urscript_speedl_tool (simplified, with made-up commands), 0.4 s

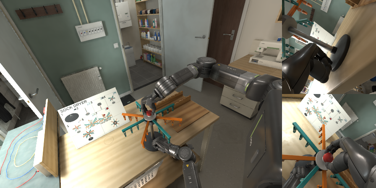R -26 495 532, -1 100 0, -76 0 65, 22, tips 8 30 123, 26 64 125, 6 69 126, -10 40 60, -21 41 54. L -17 738 479, -64 74 19, 37 52 -77, 0, tips 21 -44 80, 17 -51 125, 6 -43 75, -10 -40 66, -22 -38 60. Base. Camera 758, -8 56 82, 99 15 0

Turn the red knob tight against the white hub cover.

right: speedl(in_tool([0.000, 0.001, 0.001, -0.01, 0.01, 0.52]), a=5)
right: rq_move(233)
right: set_thumb([-0.012, -0.042, 0.017])
right: set_index([0.000, 0.016, 0.004])
right: set_middle([0.000, 0.019, 0.006])
right: set_ring([-0.002, 0.003, -0.005])
right: set_little([-0.003, 0.002, -0.008])
left: speedl(in_tool([-0.001, 0.000, 0.001, 0.00, 0.00, 0.00]), a=5)
left: rq_move(255)
left: set_thumb([0.000, 0.000, 0.000])
left: set_index([0.000, 0.000, 0.000])
left: set_middle([0.000, 0.000, 0.000])
left: set_ring([0.000, 0.000, 0.000])
left: set_little([0.000, 0.000, 0.000])
set_base([0.000, 0.000, 0.000])
